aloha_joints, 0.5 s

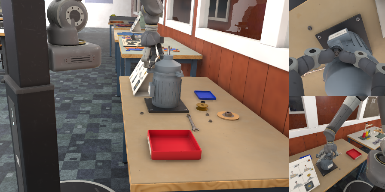R joints -4 22 3 125 -12 38 -34, 482 49 207, 0 0 -100, 84 55 0, 7, tips 0 -16 158, 30 118 163, 0 14 160, -30 121 160. Torso joints 762. Base. Camera -317 -1035 488, 55 77 -31, 82 -57 4
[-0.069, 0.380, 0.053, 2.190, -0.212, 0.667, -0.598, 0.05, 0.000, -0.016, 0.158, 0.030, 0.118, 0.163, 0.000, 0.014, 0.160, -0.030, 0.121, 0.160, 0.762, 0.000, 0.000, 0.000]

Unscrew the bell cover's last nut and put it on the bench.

[0.137, 0.392, 0.282, 2.193, -0.373, 0.677, -1.435, 0.00, 0.000, -0.011, 0.155, 0.030, 0.109, 0.169, 0.000, 0.006, 0.156, -0.030, 0.107, 0.170, 0.762, 0.000, 0.000, 0.000]
